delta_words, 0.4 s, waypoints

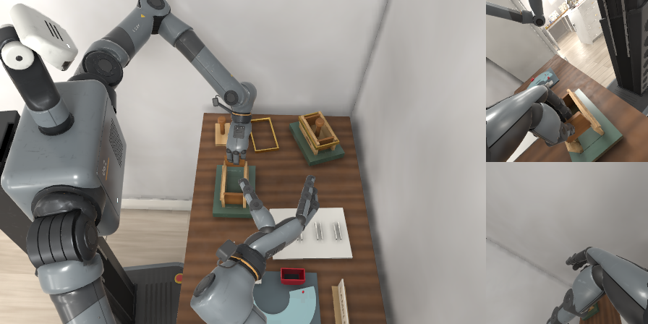R 62 581 387, -5 -3 100, 99 10 6, 96, tips 17 -13 122, 29 106 123, 6 107 125, -18 107 121. L -27 1028 796, 0 100 4, 12 -4 99, 1, tips 17 -36 123, 24 -55 124, 6 -53 125, -13 -42 57. Camera 2024, 0 80 60, 100 0 0

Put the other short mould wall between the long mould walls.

R right 0 L right 3 down 5 away 6 tipnear 5 ccw 1 tipleft 1 close 1t505468485i499517492m500517490r500500500
